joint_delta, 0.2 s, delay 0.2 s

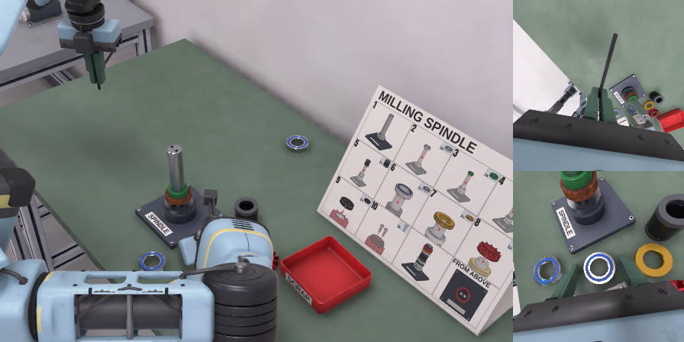R joints 120 43 -120 106 -80 23 -25, 508 -102 17, 17 62 -76, 97 -26 0, 69. L joints 147 43 -103 102 111 -92 98, 496 216 272, 1 0 -100, 66 -75 1, 4. Torso joints 384. Base. Camera -7 -895 1006, 49 59 -64, 77 -64 1

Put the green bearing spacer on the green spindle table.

R522508506516502517513501 L500500500500500500500496 B500500500
